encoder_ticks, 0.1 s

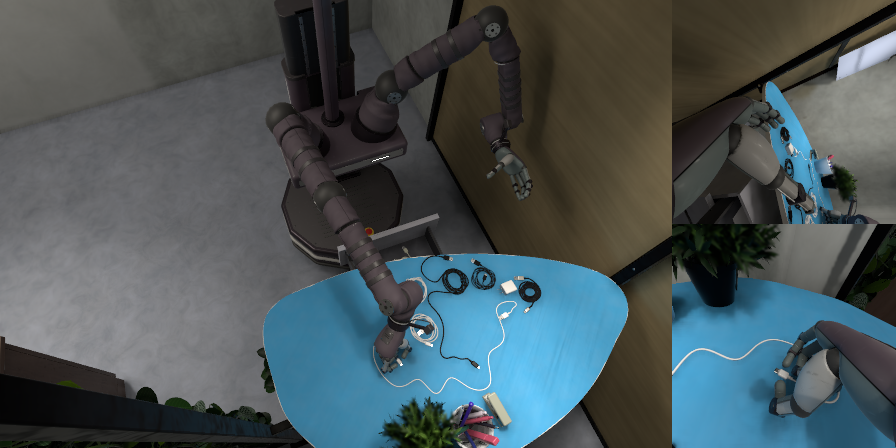R joints -10 84 -10 21 131 -54 -79, 879 -93 737, 35 16 -92, 41 -91 0, 10, tips 15 23 121, 16 61 123, 6 35 80, -9 32 70, -22 32 63. L joints 75 28 15 117 101 64 -61, 495 431 879, 73 -68 8, -67 -69 27, 114, tips 15 24 137, 21 -109 141, 4 -109 141, -13 -110 136, -28 -111 118. Torso joints 421. Camera 1048 -274 2103, -45 10 -89, 32 95 -6
1936,3004,1933,2285,3538,1428,1149,10,15,23,121,16,61,123,6,35,80,-9,32,70,-22,32,63,2898,2368,2223,3375,3200,2778,1351,114,15,24,137,21,-109,141,4,-109,141,-13,-110,136,-28,-111,118,421

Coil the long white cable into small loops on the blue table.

1937,3007,1933,2281,3539,1427,1147,10,15,23,121,16,61,123,6,36,80,-9,32,70,-22,32,63,2898,2368,2222,3375,3200,2778,1351,114,15,24,137,21,-109,141,4,-109,141,-13,-110,136,-28,-111,118,421
